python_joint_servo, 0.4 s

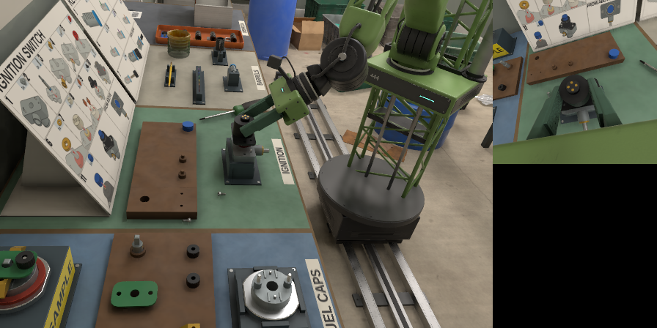R joints -11 42 102 -94 38 -48, 997 30 109, 60 -51 -61, -64 -77 0, 44. Torso joints 592. Base. Camera 1558 521 559, -62 -51 -59, -69 71 11
arm.servo_j([-0.190, 0.737, 1.777, -1.640, 0.663, -0.838])
arm.gripper.move(0.044)
torso.move(0.592)
base.move(0.000, 0.000, 0.000)

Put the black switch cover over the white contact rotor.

arm.servo_j([-0.193, 0.753, 1.786, -1.670, 0.665, -0.798])
arm.gripper.move(0.034)
